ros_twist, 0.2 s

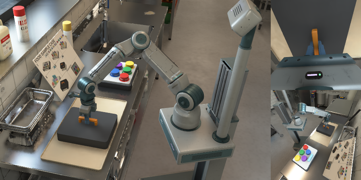R 575 -82 77, 1 0 -100, -41 -91 -1, 16. Base. Camera 653 1225 1217, -20 -79 -58, -98 21 4

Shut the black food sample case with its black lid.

twist: {linear: {x: -0.015, y: -0.025, z: 0.100}, angular: {x: 0.00, y: 0.00, z: -0.09}}
gripper: {position: 0.000}
cmd_vel: {linear: {x: 0.000, y: 0.000}, angular: {z: 0.00}}
